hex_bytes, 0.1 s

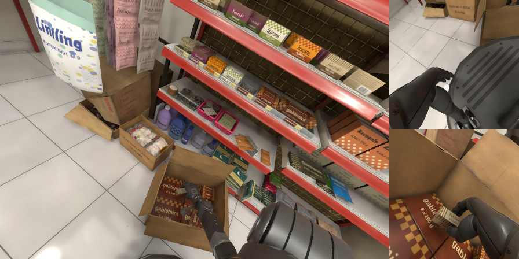R 253 879 307, -8 97 24, -31 -25 91, 24, tips 16 28 124, 23 67 125, 5 67 124, -10 43 56, -22 42 51. L -60 744 -223, 34 93 -16, 44 -31 -85, 96, tips 15 12 123, 21 -106 124, 4 -106 125, -13 -107 122, -28 -104 102. Base. Head -48 29. Camera 1048, 25 70 67, 94 -34 0

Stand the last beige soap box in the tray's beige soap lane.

8128077A57DF80383CE8A800800800800800800800800800800800800800800800800800800800800800000800800800800800800800800800800800800800800800800800800800800
